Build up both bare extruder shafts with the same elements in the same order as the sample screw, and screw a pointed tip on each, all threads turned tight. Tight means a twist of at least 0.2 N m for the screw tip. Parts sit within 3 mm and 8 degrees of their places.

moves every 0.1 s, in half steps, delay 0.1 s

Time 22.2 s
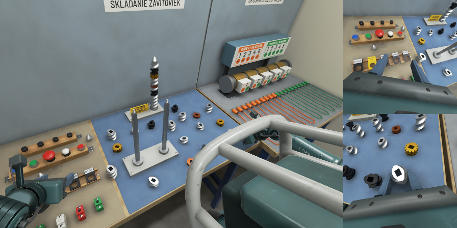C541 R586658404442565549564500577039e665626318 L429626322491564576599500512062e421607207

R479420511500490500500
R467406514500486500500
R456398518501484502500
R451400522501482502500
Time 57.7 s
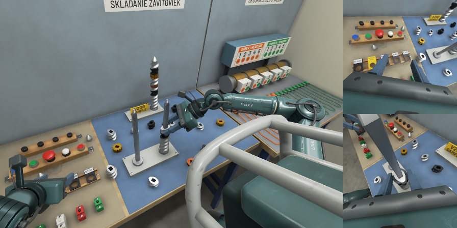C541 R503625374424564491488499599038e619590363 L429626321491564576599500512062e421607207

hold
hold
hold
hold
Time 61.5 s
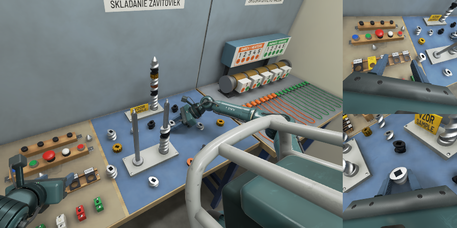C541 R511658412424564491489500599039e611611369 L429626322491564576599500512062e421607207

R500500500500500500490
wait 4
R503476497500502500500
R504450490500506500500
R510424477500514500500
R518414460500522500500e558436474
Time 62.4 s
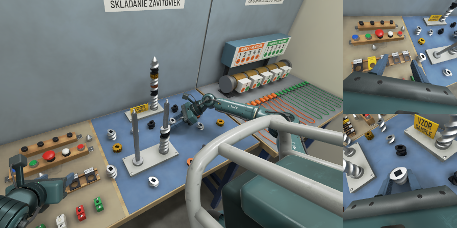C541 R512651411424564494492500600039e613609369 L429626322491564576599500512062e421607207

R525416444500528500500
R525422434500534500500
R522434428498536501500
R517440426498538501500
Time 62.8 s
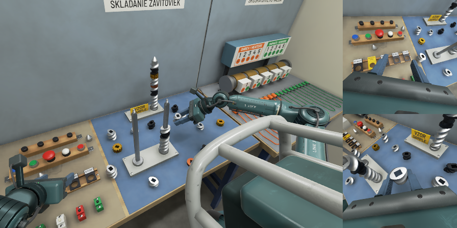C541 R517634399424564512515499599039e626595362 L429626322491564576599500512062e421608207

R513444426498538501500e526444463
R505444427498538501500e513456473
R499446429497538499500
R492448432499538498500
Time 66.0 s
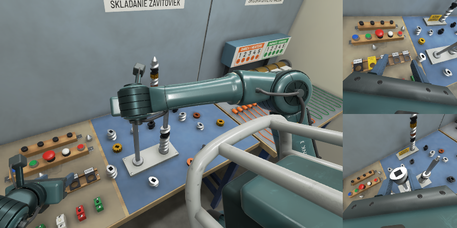C541 R479590359482564575597500522039e563549329 L429626322491564576599500512062e421607207

R499536498
R500558500e493506503
R500582500
R500598500
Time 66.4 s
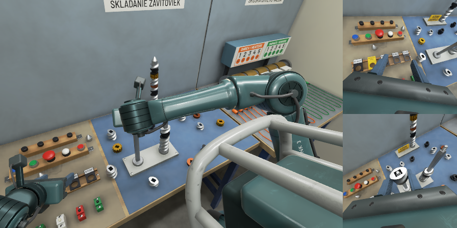C541 R479602359482564575597501523039e561550330 L429626321491564576599500512062e421607207

R500610500
R502610499
R502610499
R502610499e460534508
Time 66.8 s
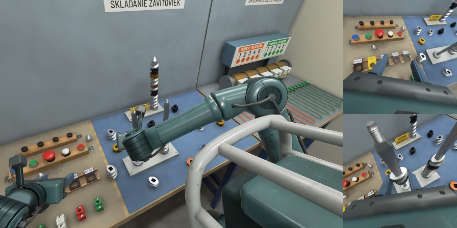C541 R479623359482564575597501523039e556555332 L429626322491564576599500512062e421607207

R502610499499500498500e458548519
R502600499e468566543
R502588499e475572549
R502564499e484560539
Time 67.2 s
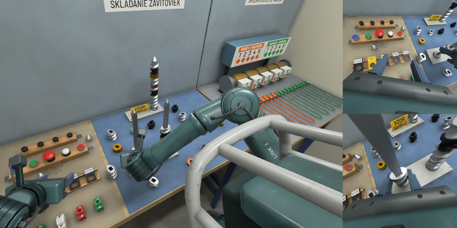C541 R478645359482564575597500523039e548566338 L429626322491564576599500512062e421607207

R502538499e492544529
R502518499
hold
hold
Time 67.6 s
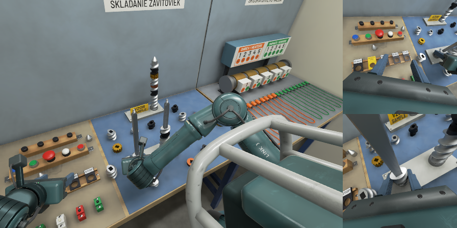C541 R478652360482563575597501522039e546575344 L429626321491564576599500512062e421607207

R502508499499500498523
hold
hold
hold
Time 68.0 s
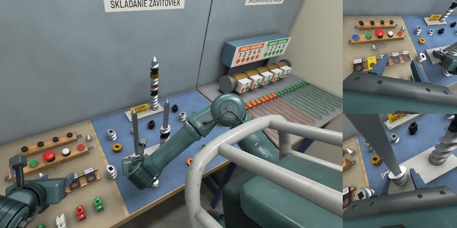C541 R479653359482564575597501523058e546575344 L429626322491564576599500512062e421608207

hold
hold
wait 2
R509490479500498500500 L497476503500506500500
R518478460500494500500 L493450505499514498500
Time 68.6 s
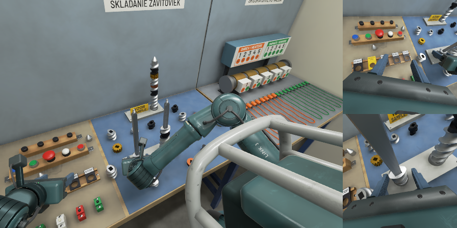C541 R479652358482564575597501523062e546575343 L429625322492564576599500510062e421607208

R537456452500486500500 L489422494499520498500
R551438460499480498500 L486410482500524500500
R563422474500474500500 L489416485500524500500
R566420492500472500500 L494440500500520500500
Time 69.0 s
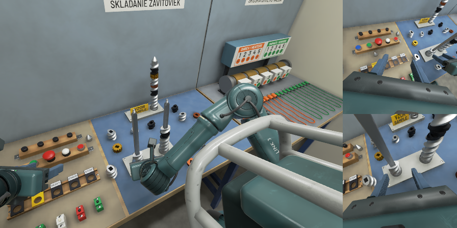C541 R487642350474564572594500534062e553567344 L426609319503564577600500496062e421604208

R567420505498472501500e631452518 L501470534500516500500e492466534
R568420513497474499500 L510496565500512500500e490456549
R568420518500478500500 L517522588500510500500e491450562
R569420521500482500500 L521534597e495448571
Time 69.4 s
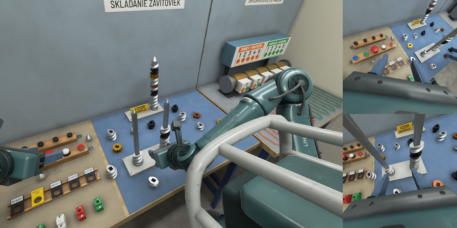C541 R504622352459564565585501553062e588556348 L428605331512565575599500484062e419594219

R569422526500488500500 L523548599502504499500
R569426532500492500500 L524554596502504499500
R569436543500492500500 L524560594
R571452551499492498500 L524562590501502502500
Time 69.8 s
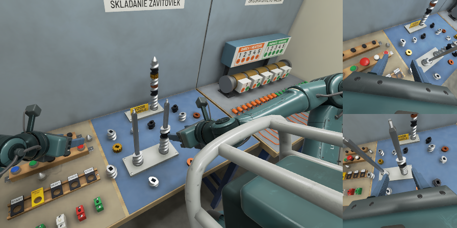C541 R517608357454564562580501559062e610558347 L433614350515564575598499481062e418587232

R564482562499490498500e598562501 L524568585
R557512570500486500500e590576502 L526572584
R552540569500484500500e581588503 L527574582
R556556568500482500500e579598498 L527576582500500500500
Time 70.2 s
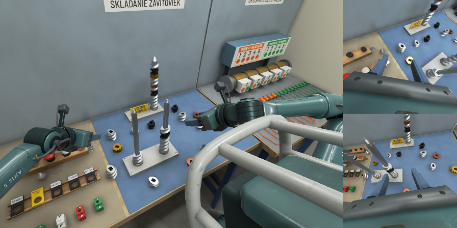C541 R531606371449564557575501566062e631572348 L438629368516564575598500480062e420586250

R560560562502482499500e575598487 L525572581
R566558555503486501500e569598474 L523568577
R573556550501488502500e564592461 L520558563501502502500
R573552546500490500500e556588457 L515540546
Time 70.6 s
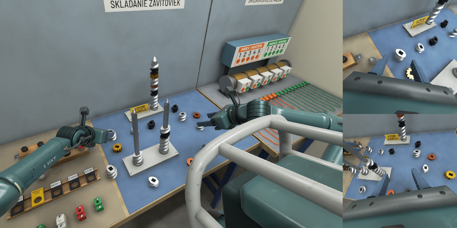C541 R546620386442564550566500575062e651598342 L444645387517565574598499479062e425592273

R562538535e539568462 L505520524
R547528526502498499500
R524512512
L499498498
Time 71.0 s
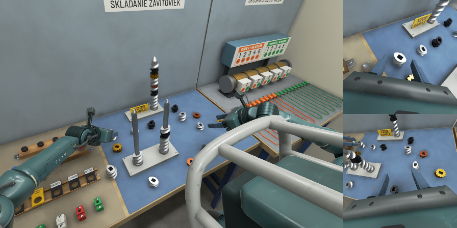C541 R556626391441564549564500577062e657608337 L445648390517565575598500478062e426594277

hold
hold
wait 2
L498500501
hold
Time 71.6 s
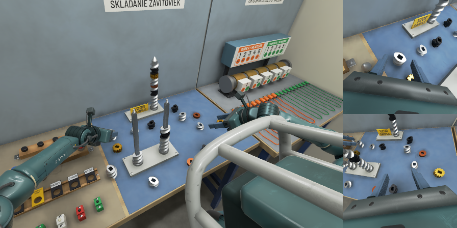C541 R557627391441564549564500577062e657609336 L445647390516565575598500478062e426594276

hold
hold
L502512510
L506524519
L507536523
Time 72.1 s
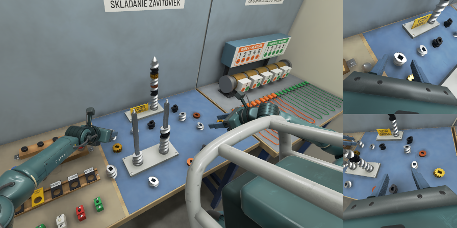C541 R557627391441564549564500577062e657609336 L445648390516564575598500479062e427594277

L506540519
L503534512
L502526506
L500514500
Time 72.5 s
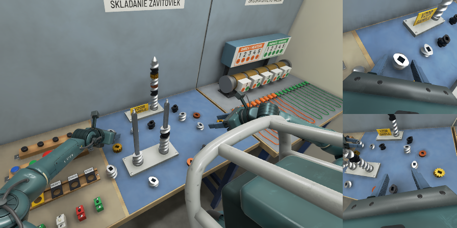C541 R557627391441564549564500577062e657609336 L446656394517565575598500479062e429600282

hold
L500500500
L500500500502500499460
L500500500500500500460
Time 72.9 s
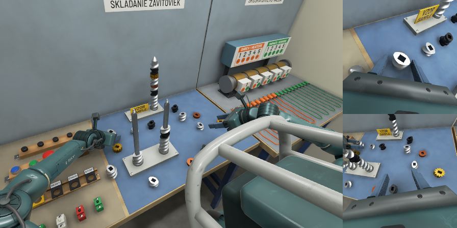C541 R557627391441564549564500577062e657609336 L446658394516565575598500479062e429600282

L500500500500500500460
L500500500500500500460
L500500500500500500460
hold
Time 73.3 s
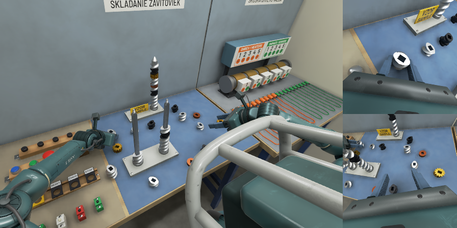C541 R557627391441564549564500577062e657609336 L446658395517564575598500479039e429600282

hold
hold
L500478496500498500500
L503454490500496500500e504452488
L508428473500488500500e503428475
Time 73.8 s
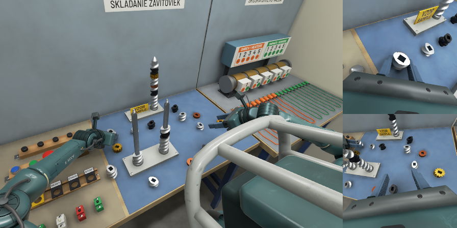C541 R557627391441564549564500577062e657609336 L446655394516564575598500479039e429599282

L513426453500482500500e500422459
L514440449500482500500e497438456
L514460455500484500500e494466464
L514470460500484500500e491482467
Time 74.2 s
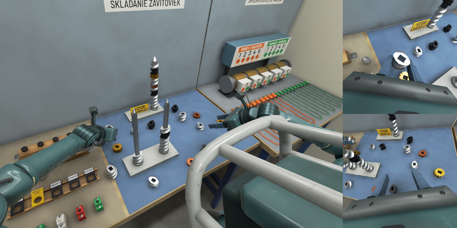C541 R557627391441564549564500577062e657609336 L450641384506564576600500492039e428583273

L515468457500482500500e486492465
L524458443500478500500e485490459
L528450426502472499500e492478454
L534446419502468499500
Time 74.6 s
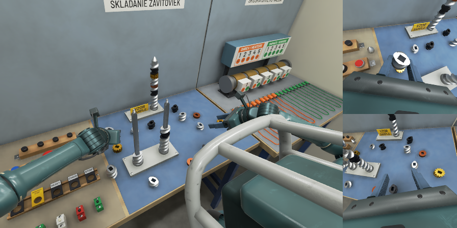C541 R557627391441564549564500577062e657609336 L454634373496564576600500505039e426581266

L536444418500466500500
L539442421498466501500
L542440424498464501500e533442484
L546438433500462500500e547432498
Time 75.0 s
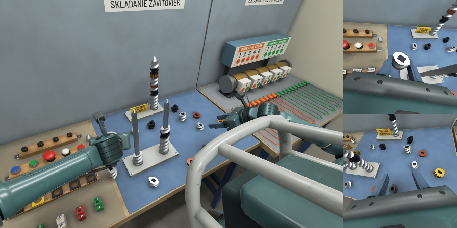C541 R557627391441564549564500577062e657609336 L461622356478564574596500529039e427573258

L551436445500462500500e556432509
L551440460497464499500e566436523
L554442473498462501500
L556442490498462501500
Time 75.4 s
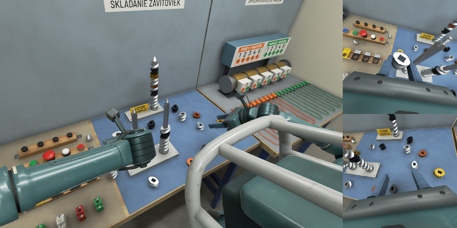C541 R557627391441564549564500577062e657609336 L472609345459564565584500554039e438560259

L558444504500464500500
L558444520500464500500
L556448527500466500500
L546458527500472500500
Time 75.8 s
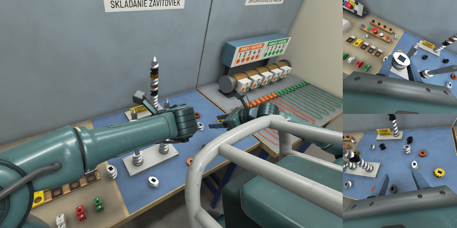C541 R557627391441564549564500577062e657609336 L485596348441565549564500577039e462548272

L531470524500480500500
L517484515
hold
hold
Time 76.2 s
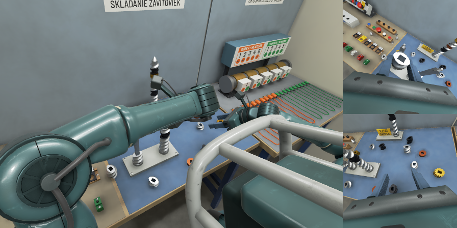C541 R557627391441564549564500577062e657609336 L490592351437565543557500582039e469548277

L488480507
L477460518
L466458527500502500500
L461470531500502500500e490502497
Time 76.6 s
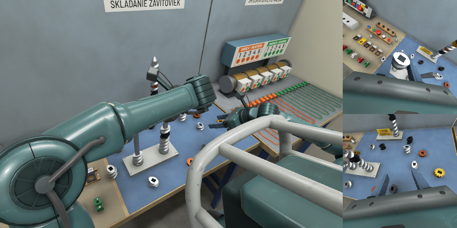C541 R557627391441564549564500577062e657609336 L487587354438565543557500582039e469548276

L464490528
L474506521
L486520512
L493524505
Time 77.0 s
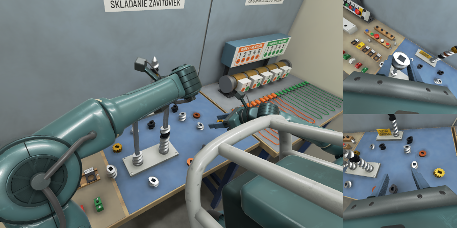C541 R557627391441564549564500577062e657609336 L480586359438565544558500582039e466549277

L500526500
L501528497
L500532500
L500538500
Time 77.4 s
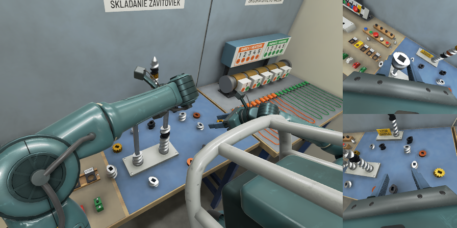C541 R557627391441564549564500577062e657609336 L480593359438565544558500582039e465551278

L497564499
L499588498
L497604499
L497610499e501526534
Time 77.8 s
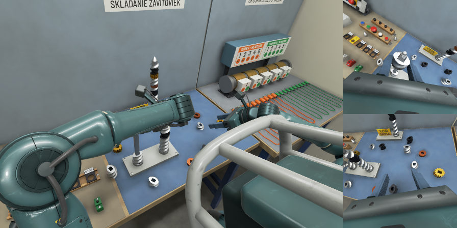C541 R557627391441564549564500577062e657609336 L480607359438565544558499582039e463553281

L499612498
L499612498
L499604498
L499590498
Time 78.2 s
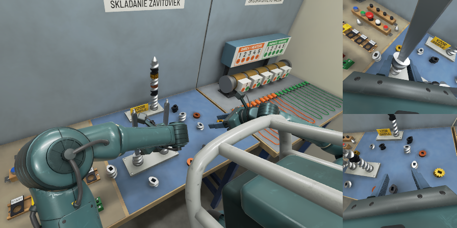C541 R557627391441564549564500577062e657609336 L480630359439565544558499582039e463560289

L497566499
L497542499
L499518498501500502500
hold
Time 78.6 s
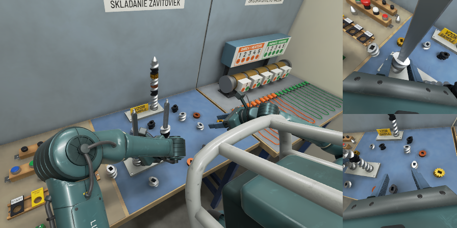C541 R557627391441564549564500577062e657609336 L480643359438565545558499582039e464567296

L499502498498500501500
hold
L497504499497500499523
hold
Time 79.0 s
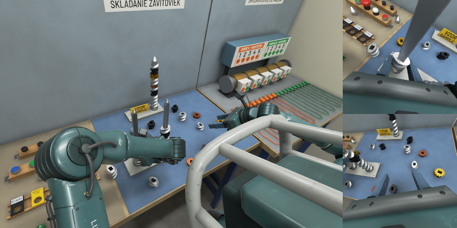C541 R557627391441564549564500577062e657609336 L480643359438565544558499582044e464567296

hold
hold
hold
hold
hold
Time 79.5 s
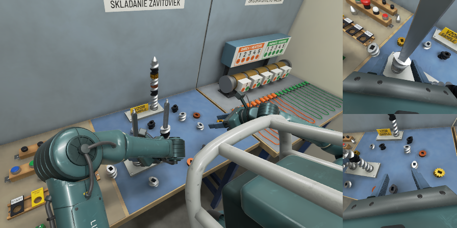C541 R557627391441564549564500577062e657609336 L479643359438565544558500582062e464567296

hold
L516492487e514488497
L532484472501504502500
L536474455501512502500
L524470449500520500500
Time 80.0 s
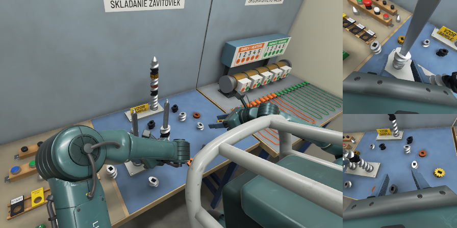C541 R557627391441564549564500577062e657609336 L484641355439565546560500580062e466564295

L502468452499528498500
L481468458499534498500
L462472470499536498500
L451478481500536500500
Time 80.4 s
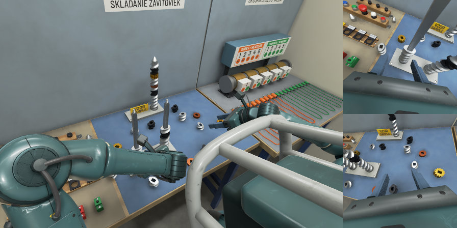C541 R557627391441564549564500577062e657609336 L483634345451565558576499565062e458558283

L443482493500536500500
L441484503500538500500e421522407
L441490515500536500500
L444494527500536500500e431552431
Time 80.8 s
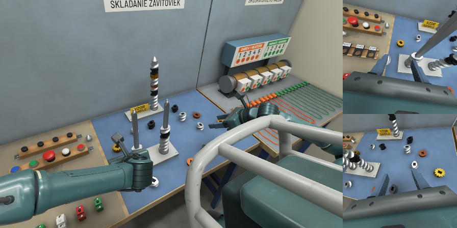C541 R557627391441564549564500577062e657609336 L471630345468564570591500542062e439560264

L448500541498538501500e435566451
L458506550498538501500e450566473
L468510563500538500500e466556497
L478514572500536500500
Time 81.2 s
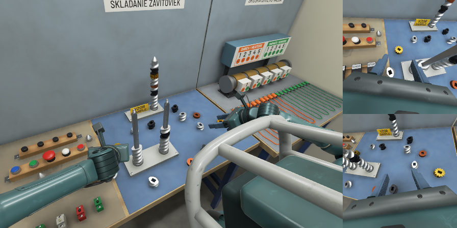C541 R557627391441564549564500577062e657609336 L461630354488565575599500516062e426573254

L490518582500538500500
L503524587500538500500
L517528595500538500500
L531530596500536500500
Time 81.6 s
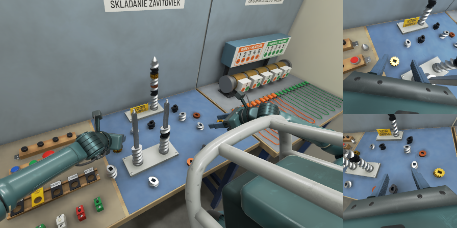C541 R557627391441564549564500577062e657609336 L459634372509565576599500489062e425579261

L543530595500536500500
L553532593500534500500
L564532588500532500500
L573532583500532500500
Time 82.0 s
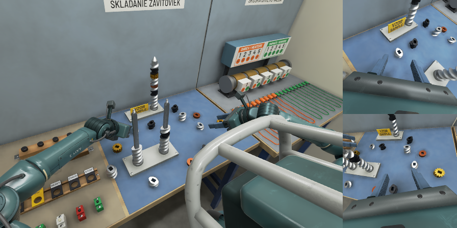C541 R557627391441564549564500577062e657609336 L469641394529565571593500462062e431594284

L576528575502528499500
L578526568501524497500
L570520554499520498500
L551514535500514500500
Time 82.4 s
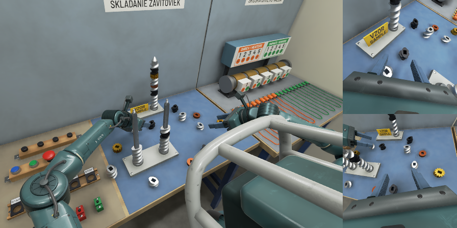C541 R557627391441564549564500577062e657609336 L482646407540564565585499448062e441605297

L527506517
L510502504500502500500
hold
hold
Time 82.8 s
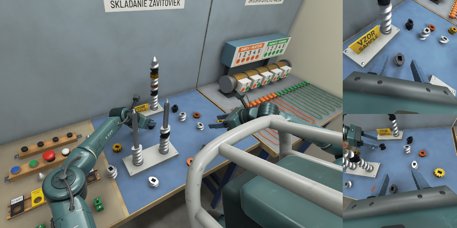C541 R557627391441564549564500577062e657609336 L487647411543564563583500444062e447608302

L508512508
L513524516
L517538519
L514542518
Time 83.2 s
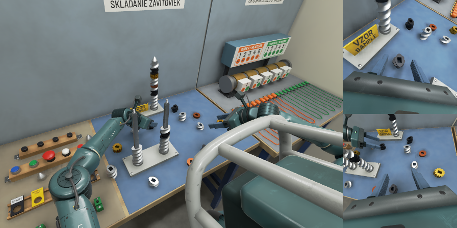C541 R557627391441564549564500577062e657609336 L489651413543564563583499444062e450610304

L509536511
L504526505
L500514500
hold
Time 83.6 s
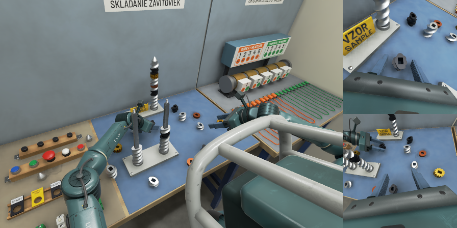C541 R557627391441564549564500577062e657609336 L490658415543564563583499444062e454615306

hold
L500500500501500502460
L500500500501500502460
L500500500500500500460
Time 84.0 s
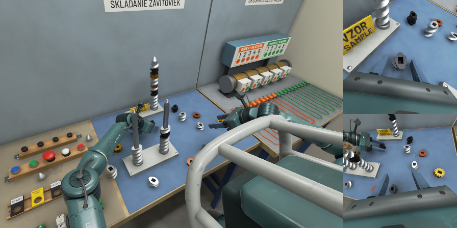C541 R557627391441564549564500577062e657609336 L491658415543564564583500444048e454615306

L498500501500500500460
L500500500500500500460
hold
hold
hold
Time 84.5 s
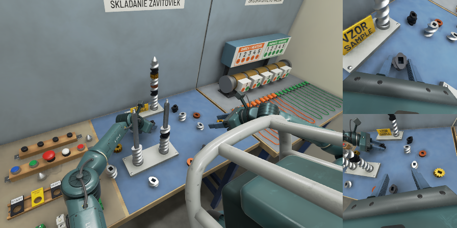C541 R557627391441564549564500577062e657609336 L490658415543564564583500444039e454615306

L499476498
L494450492500502500500
L486426476500508500500
L478418457499514498500
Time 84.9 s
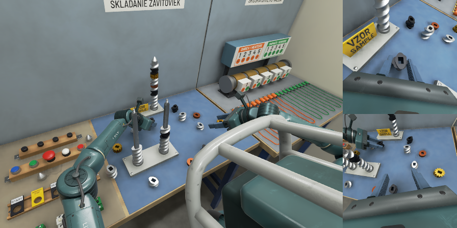C541 R557627391441564549564500577062e657609336 L490651413543565563582500443039e452612306

L467418440499518498500
L461426427499522498500e439464445
L459430422500524500500
L459432422500524500500
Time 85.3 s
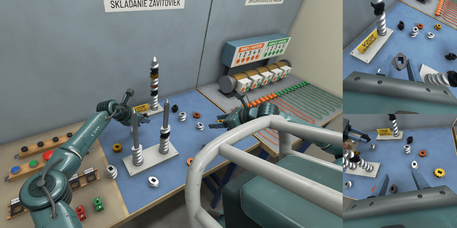C541 R557627391441564549564500577062e657609336 L482635400552564557574500433039e441604297

L462430423499524498500
L462428423499524498500
L464426424499526498500
L466426423499526498500
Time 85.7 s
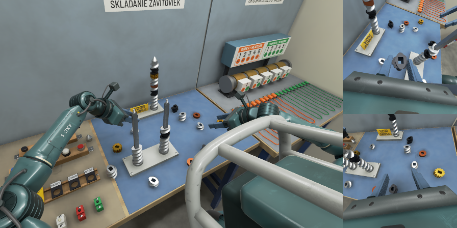C541 R557627391441564549564500577062e657609336 L474620384560564547561500421039e431599286

L470424422500526500500
L475426419500524500500
L485426417499524498500
L498430421499524498500
